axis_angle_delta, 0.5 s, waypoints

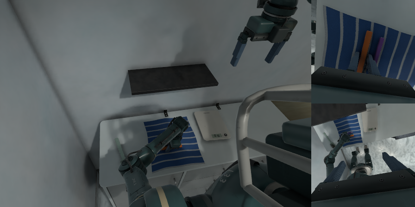R 396 -130 591, 0 0 -100, 0 -100 0, 110. L 458 66 15, 1 22 -98, 100 -1 0, 25. Base. Camera 18 263 864, 66 -18 -73, -21 -98 4

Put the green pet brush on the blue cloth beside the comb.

right position: 0.0 0.0 0.0
left position: 0.1 0.5 3.5; rotation: -0.81 0.58 0.07 0.2; gripper: 4.5
base: 0.0 0.0 0.0
